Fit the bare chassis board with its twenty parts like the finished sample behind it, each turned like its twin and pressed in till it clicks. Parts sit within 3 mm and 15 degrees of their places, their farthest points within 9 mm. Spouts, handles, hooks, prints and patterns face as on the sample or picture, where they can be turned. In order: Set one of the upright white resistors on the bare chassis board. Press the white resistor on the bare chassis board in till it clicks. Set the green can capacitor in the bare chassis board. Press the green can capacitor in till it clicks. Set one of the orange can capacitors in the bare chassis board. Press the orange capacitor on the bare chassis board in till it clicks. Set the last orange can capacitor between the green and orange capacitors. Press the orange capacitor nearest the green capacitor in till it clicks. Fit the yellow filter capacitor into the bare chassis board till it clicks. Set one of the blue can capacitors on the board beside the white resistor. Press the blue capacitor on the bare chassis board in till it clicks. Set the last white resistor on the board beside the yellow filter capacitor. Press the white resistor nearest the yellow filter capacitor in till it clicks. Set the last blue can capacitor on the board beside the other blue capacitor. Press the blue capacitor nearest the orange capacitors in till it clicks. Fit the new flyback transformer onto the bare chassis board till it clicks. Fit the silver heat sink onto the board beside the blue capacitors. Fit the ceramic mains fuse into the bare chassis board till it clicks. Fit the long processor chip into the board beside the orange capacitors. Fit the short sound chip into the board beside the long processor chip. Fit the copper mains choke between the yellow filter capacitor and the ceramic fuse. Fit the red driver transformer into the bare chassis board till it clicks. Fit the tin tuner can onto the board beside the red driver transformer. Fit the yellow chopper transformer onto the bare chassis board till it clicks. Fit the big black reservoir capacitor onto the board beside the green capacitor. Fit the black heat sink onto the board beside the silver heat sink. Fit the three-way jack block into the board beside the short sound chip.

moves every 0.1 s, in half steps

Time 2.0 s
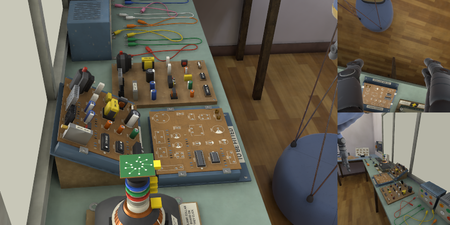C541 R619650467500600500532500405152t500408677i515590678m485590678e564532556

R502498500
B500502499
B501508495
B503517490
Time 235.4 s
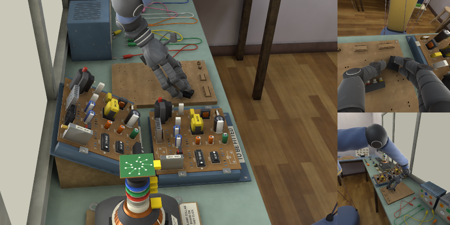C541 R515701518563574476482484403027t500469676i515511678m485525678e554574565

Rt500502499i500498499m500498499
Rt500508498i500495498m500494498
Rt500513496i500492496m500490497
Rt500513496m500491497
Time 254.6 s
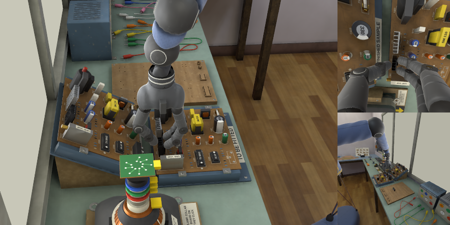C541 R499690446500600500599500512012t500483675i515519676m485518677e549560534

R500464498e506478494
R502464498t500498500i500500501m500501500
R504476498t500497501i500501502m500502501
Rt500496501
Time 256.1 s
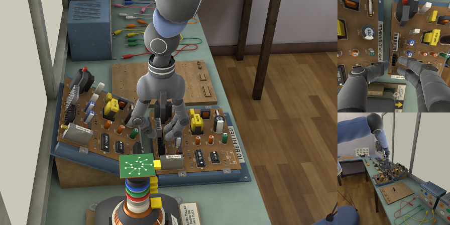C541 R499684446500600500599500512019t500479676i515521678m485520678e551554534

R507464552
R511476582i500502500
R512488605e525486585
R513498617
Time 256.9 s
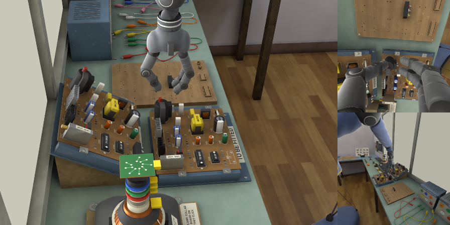C541 R503678491499600499599501512028t500474676i515525678m485525678e565547571

R513500619
R513502619
R513510617e544508574
R512524609e538514564
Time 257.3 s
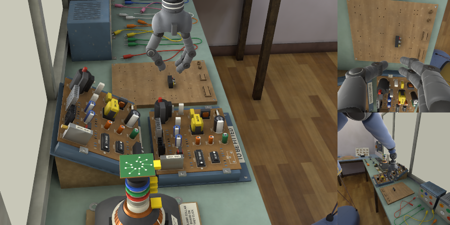C541 R505679515499600499599501512028t500474676i515525678m485525678e575548591

R508550576502502500500e517532543
R504572538e494564528
R503570512e485578521
R502550502e489558513
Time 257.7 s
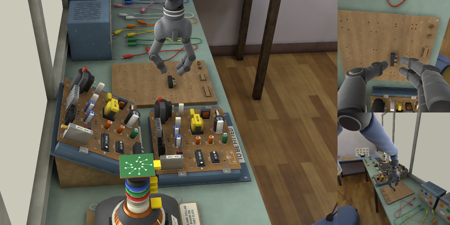C541 R506693530500600500599500512028t500474676i515525678m485525678e577559599

R502522498
hold
hold
R502498498
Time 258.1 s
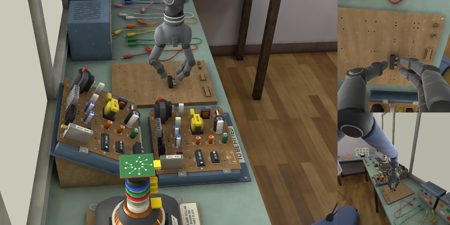C541 R507696530500600500599500511028t500474676i515525678m485525678e576562599

hold
hold
hold
R500496496
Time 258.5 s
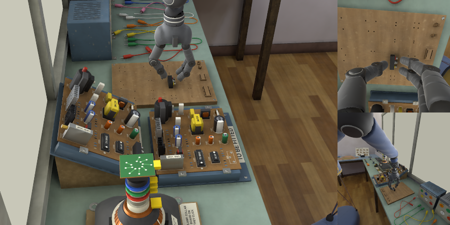C541 R507697530500600500599500511028t500474676i515525678m485525678e576562599

hold
hold
hold
R502504498
R502512498
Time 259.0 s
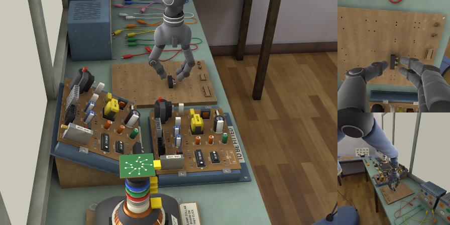C541 R506697530500600500599500511028t500474676i515525678m485525678e576562599

R502516498
R502516498
R502512498
R502508498
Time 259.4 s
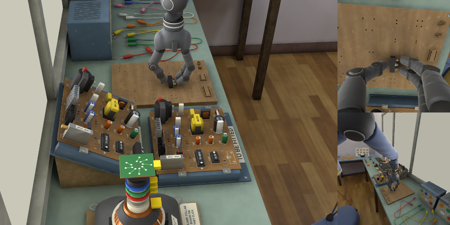C541 R506701530500600500599500511028t500474676i515525678m485525678e575565599

hold
hold
R502498498
hold
Rt500503500i500496500m500496500
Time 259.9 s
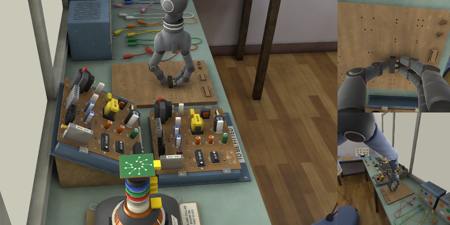C541 R506702530500600500599500511028t500474676i515525678m485525678e575565599

Rt500504500i500495500m500495500
Ri500495500m500495500
Rt500504501i500495500m500495500
Rt500504501i500495500m500498500
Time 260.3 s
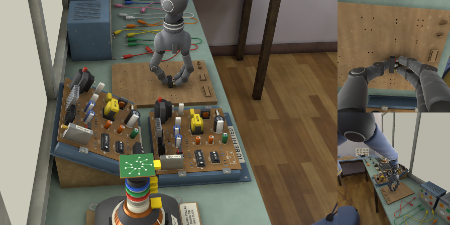C541 R506702530500600500599500512020t500478677i515520679m485520679e575565599

Rt500502499i500498499m500498499
Rt500505497i500495498m500495498
Rt500509496i500493497m500492497
hold
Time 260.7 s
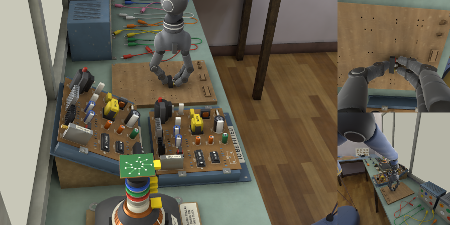C541 R506702530500600500599500511018t500479676i515519678m485519678e575565599

Rt500509497i500492498m500492498
hold
hold
Ri500492497
hold
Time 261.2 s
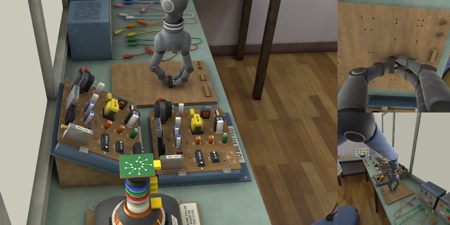C541 R506702530500600500599500511018t500479676i515519678m485519678e575565599

hold
R502476496
R504454492
R514444467
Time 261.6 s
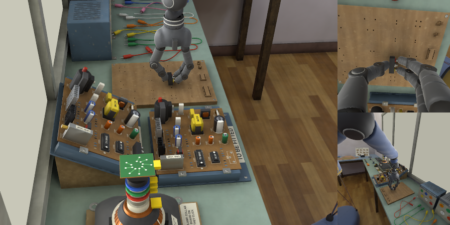C541 R507697529500600500599500512018t500479676i515519678m485519678e576563599

R528446438e493470478
R541458411e482474465
R548474395e473486455
R552482389e469494450
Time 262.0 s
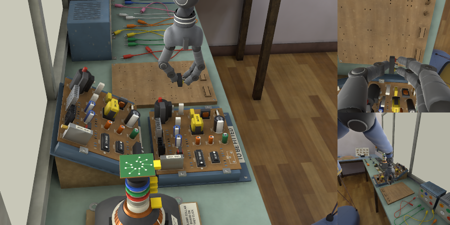C541 R515689511499600500599501512017t500479676i515519678m485519678e572557592

R552482391e469492448
R552482391
R552482389
R552482389
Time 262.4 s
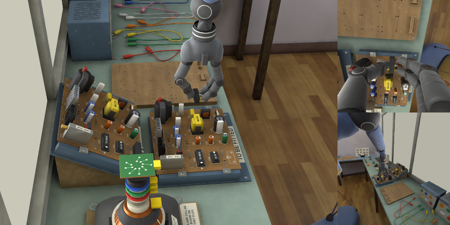C541 R526685487499600500599501511017t500479676i515519678m485519678e565554578

R552482389e468494428
R552484389e467494420
R552484387e469494418
R552486389
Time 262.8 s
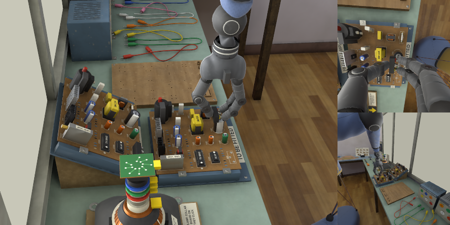C541 R538682463499600500599501511017t500479676i515519678m485519678e558552559

R550494395
R539524418
R527554444
R512558473e480544473
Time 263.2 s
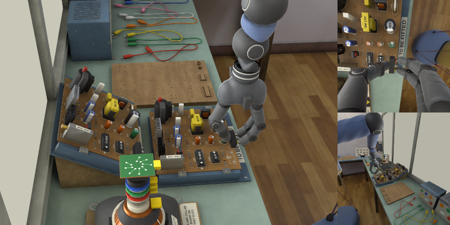C541 R546687445500600501599500511017t500479676i515519678m485519678e552557543

R506546492e488534493
R504524498e494520502
hold
hold
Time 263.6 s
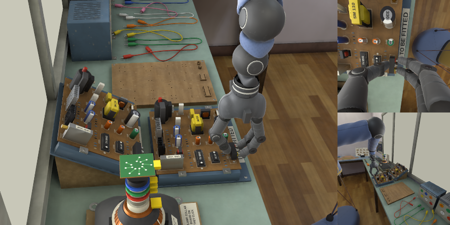C541 R547694444500600500599500511017t500479676i515519678m485519678e550561541

hold
R500502498
R500504498
R502506498
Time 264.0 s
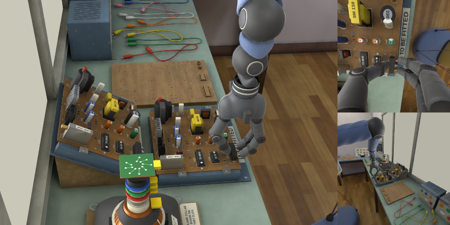C541 R547694444500600500599500512017t500479676i515519678m485519678e550562541

R502506498
R502504498
R500502498
hold
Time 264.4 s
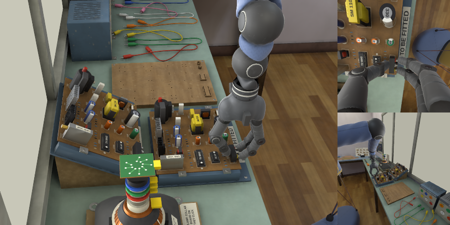C541 R547696443500600500599500512017t500479676i515519678m485519678e550563541

R502500498
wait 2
Rt500512496i500491497m500490497
R500498498t500520491i500484494m500483493
R500504498t500527487i500479491m500478490
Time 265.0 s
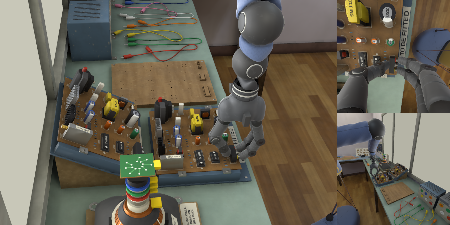C541 R547696443500600500599500512017t500479676i515519678m485519678e550563541

R500510500
R500512500t500527487i500478491m500478491
R502516498
R502520498t500526488
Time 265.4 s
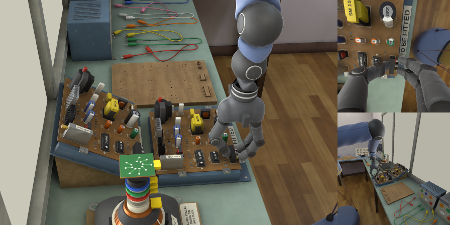C541 R546697443500600500599500511015t500480675i515519678m485519678e549564541

R502524500
R502526500
R502526500
hold
hold
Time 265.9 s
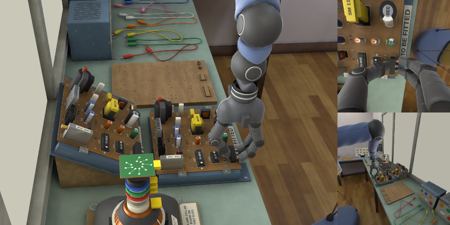C541 R546697443500600500599500511015t500481674i515520678m485519678e549564541

R502510500t500513495i500488496m500488496
R502498500t500499500i500499500m500499500
R502498498t500499500i500501500m500501500
Rt500498500i500502500m500502500
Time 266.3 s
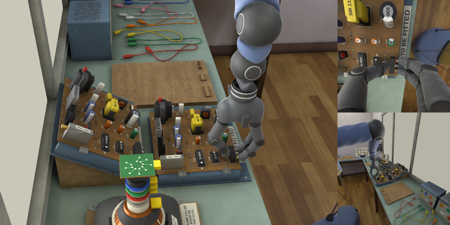C541 R546697443500600500599500512019t500479675i515521678m485521678e549564541

Rt500498500i500502500m500502500
R502498500
R502492500
R502486498
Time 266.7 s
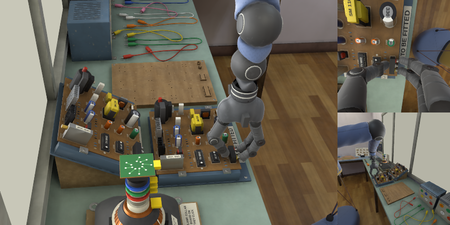C541 R546697444500600500599500511023t500477675i515523678m485523678e549564541

R502480498t500499501i500502500m500502500
R502474498t500498501
R502470498t500497501e506478504
R502468498
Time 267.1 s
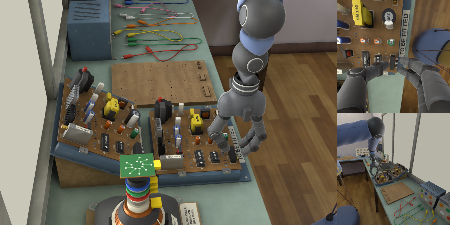C541 R546691444500600500599500511026t500475676i515525678m485524678e551560542

R502464498
R502462498
R502460498
R502456498
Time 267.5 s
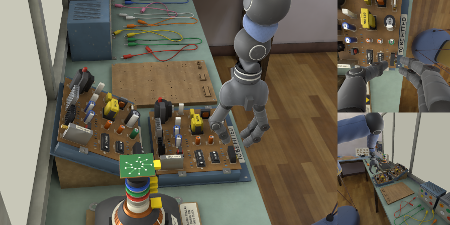C541 R546683444500600500599500512028t500474676i515525678m485525678e552554543

R500452498
R502456498
R502472498
hold
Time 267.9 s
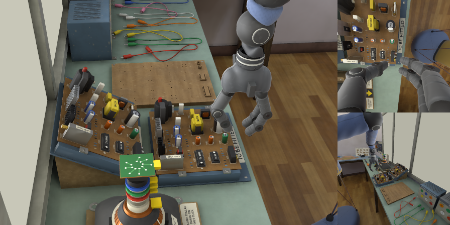C541 R546675444500600500599500512028t500474676i515525678m485525678e555549544

hold
hold
hold
hold
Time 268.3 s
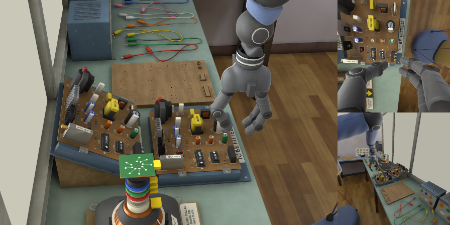C541 R546675444500600500599500512028t500474676i515525678m485525678e555549544

hold
hold
hold
hold
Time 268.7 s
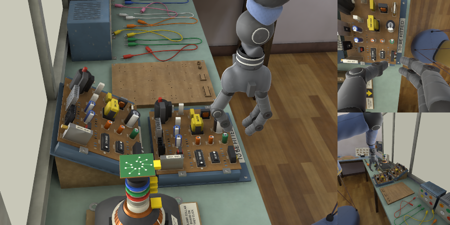C541 R546675444500600500599500512028t500474676i515525678m485525678e555549544

hold
hold
hold
hold
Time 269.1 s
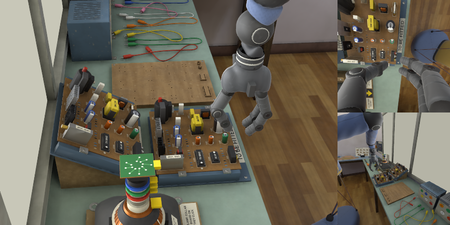C541 R546675444500600500599500512028t500474676i515525678m485525678e555549544

done
